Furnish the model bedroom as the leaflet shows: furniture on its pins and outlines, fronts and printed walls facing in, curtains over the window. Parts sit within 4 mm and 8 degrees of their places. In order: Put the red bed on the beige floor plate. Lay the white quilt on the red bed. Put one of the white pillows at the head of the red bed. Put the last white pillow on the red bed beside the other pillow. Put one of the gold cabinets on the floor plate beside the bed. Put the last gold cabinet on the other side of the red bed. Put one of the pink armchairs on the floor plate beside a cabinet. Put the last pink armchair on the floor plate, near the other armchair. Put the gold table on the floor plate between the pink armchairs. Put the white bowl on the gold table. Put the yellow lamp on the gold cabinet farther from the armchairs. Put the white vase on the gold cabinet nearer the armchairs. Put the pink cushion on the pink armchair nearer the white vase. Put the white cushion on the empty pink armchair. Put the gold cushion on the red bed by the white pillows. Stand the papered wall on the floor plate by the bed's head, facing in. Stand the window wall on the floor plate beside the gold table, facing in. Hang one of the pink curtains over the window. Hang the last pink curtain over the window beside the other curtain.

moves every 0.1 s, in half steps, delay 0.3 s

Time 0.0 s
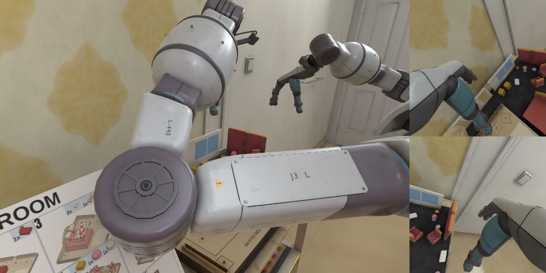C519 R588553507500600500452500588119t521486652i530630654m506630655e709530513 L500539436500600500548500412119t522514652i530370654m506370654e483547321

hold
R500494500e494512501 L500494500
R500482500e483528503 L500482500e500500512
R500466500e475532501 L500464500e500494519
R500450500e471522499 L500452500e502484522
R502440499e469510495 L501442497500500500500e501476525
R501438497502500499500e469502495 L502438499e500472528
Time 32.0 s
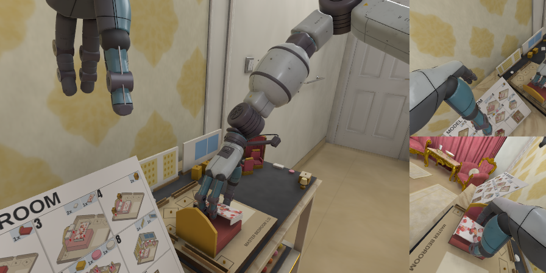C519 R514598393491598485437483424053t522520653i530592655m506593654e601468460 L466513333500600500564500423119t522514652i530370654m506370654e501493204

R503506499502500504500
R503508499504500505500
R503512499
R501512498502500504500
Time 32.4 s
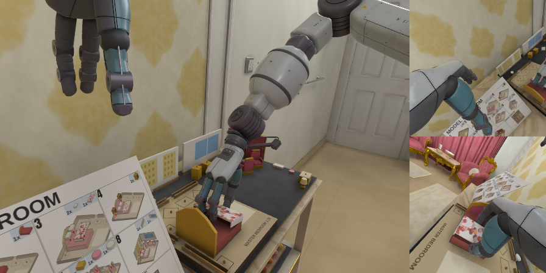C519 R514600393491599485437483424053t522520653i530592655m506593654e601470461 L466513333500600500564500423119t522514652i530370654m506370654e501493204

R500510500502500504500
R500506500
hold
hold
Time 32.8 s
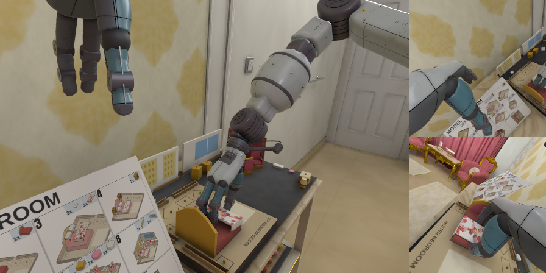C519 R514602393488599487438483424053t522520653i530592654m506593654e602473463 L466513333500600500564500423119t522514652i530370654m506370654e501493204

hold
Rt501511498i500493499m500497499
Rt500503500i500498500m500499500
Rt500499500i500501500m500501500
hold
Ri500502500m500502500
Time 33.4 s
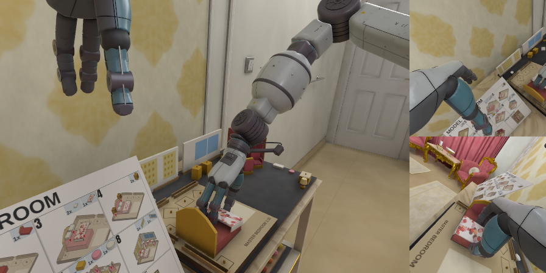C519 R515602393487598488438482424053t522519653i530592654m506593654e603474464 L466513333500600500564500423119t522514652i530370654m506370654e501493204

Rt500499500
Rt500497500i500504500m500504500
Rt500493500i500510500m500507500
Rt500495500i500511500m500507500
Rt500498500i500509500
Rt500501500i500501500
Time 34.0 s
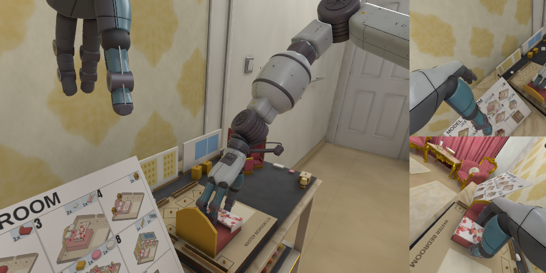C519 R514603393487598488438483424060t521516653i530596654m506597654e603474464 L466513333500600500564500423119t522514652i530370654m506370654e501493204

Ri500498500
R501496503
R501482510502498501500
R502472524502496501500
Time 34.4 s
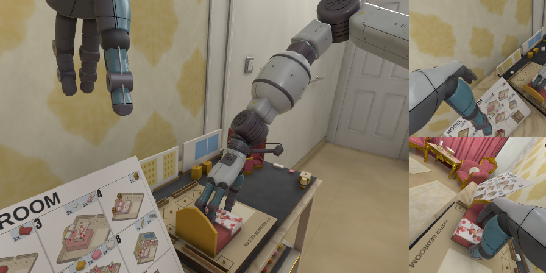C519 R514603393487598488438483424071t521513653i530605654m505602654e603474464 L466513333500600500564500423119t522514652i530370654m506370654e501493204

R505468547504492500500
R508474565504488500500
R507484562504488500500
R505496547504492500500
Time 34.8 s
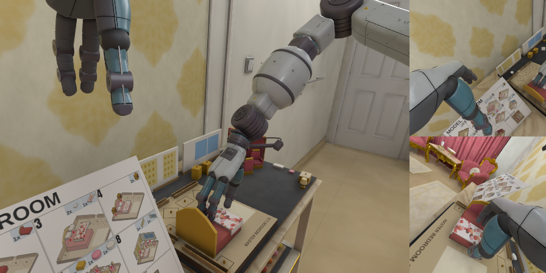C519 R515599396487598489439483422069t521513653i530603654m505603654e604470463 L466513333500600500564500423119t522514652i530370654m506370654e501493204

R502500524
R500500507500498500500
hold
hold
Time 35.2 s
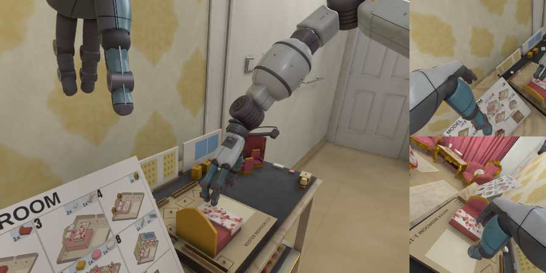C519 R516596407487599491445485418069t521513653i530603654m505603654e607464461 L466513333500600500564500423119t522514652i530370654m506370654e501493204

hold
Rt500499500i500502501m500498500
Rt500492501i498510502m500482492
Rt500482501i495515501m501461472
Rt501480500i493521498m502457452
Rt500482497i494516497m503472451
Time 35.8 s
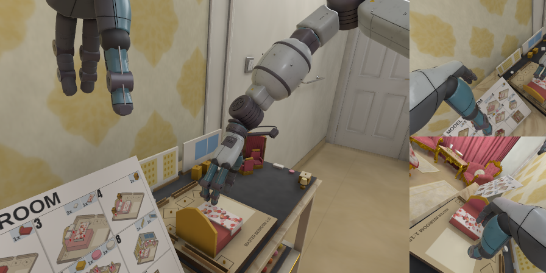C519 R516596407487599491445485418070t521513653i530603655m505602654e607464461 L466513333500600500564500423119t522514652i530370654m506370654e501493204

Rm502490468
Ri499503499m501498487
Rm500500495
Rt500499500m500500498
